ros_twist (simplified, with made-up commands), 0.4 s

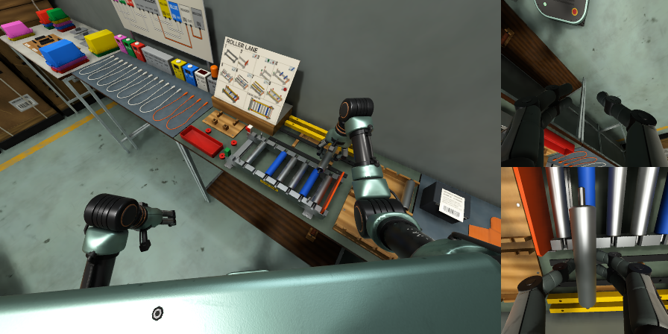R 549 -361 131, 0 0 -100, 64 76 0, 25, tips 0 -20 144, 12 22 146, -12 22 146. L 331 270 129, 21 0 -98, -15 99 -3, 36, tips 0 27 145, 12 -26 146, -12 -26 147. Base. Camera 124 -6 731, 55 -5 -83, -8 -100 0

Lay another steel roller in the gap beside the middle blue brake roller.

right_twist: {linear: {x: 0.066, y: 0.221, z: -0.002}, angular: {x: 0.00, y: 0.00, z: 0.00}}
right_gripper: {position: 0.010}
right_thumb: {thumb_x: 0.000, thumb_y: 0.000, thumb_z: 0.000}
right_index: {index_x: 0.000, index_y: 0.000, index_z: 0.000}
right_middle: {middle_x: 0.000, middle_y: 0.000, middle_z: 0.000}
left_twist: {linear: {x: 0.000, y: 0.001, z: 0.000}, angular: {x: 0.00, y: 0.00, z: 0.00}}
left_gripper: {position: 0.036}
left_thumb: {thumb_x: 0.000, thumb_y: 0.000, thumb_z: 0.000}
left_index: {index_x: 0.000, index_y: 0.000, index_z: 0.000}
left_middle: {middle_x: 0.000, middle_y: 0.000, middle_z: 0.000}
cmd_vel: {linear: {x: 0.000, y: 0.000}, angular: {z: 0.000}}
